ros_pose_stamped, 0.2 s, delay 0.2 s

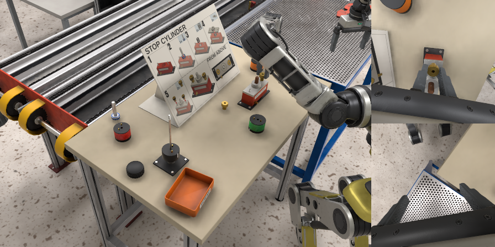R 402 -32 967, 0 0 -100, 0 100 0, 110. L 391 292 891, 0 0 -100, -82 -57 0, 24. Base. Camera -681 773 1699, 72 -12 -68, -17 -99 0
right_pose: {position: {x: 0.4021, y: -0.0320, z: 0.9673}, orientation: {x: 0.000, y: -1.000, z: 0.000, w: 0.000}}
right_gripper: {position: 0.1100}
left_pose: {position: {x: 0.3906, y: 0.2920, z: 0.8914}, orientation: {x: 0.887, y: -0.462, z: 0.000, w: 0.000}}
left_gripper: {position: 0.0237}
base: {forward: 0.0000, left: 0.0000, turn_left: 0.000}

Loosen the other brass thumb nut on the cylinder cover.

right_pose: {position: {x: 0.4020, y: -0.0320, z: 0.9672}, orientation: {x: 0.000, y: -1.000, z: 0.000, w: 0.000}}
left_pose: {position: {x: 0.3907, y: 0.2921, z: 0.8920}, orientation: {x: 0.887, y: -0.462, z: 0.000, w: 0.000}}
left_gripper: {position: 0.0387}
base: {forward: -0.0002, left: 0.0000, turn_left: 0.000}
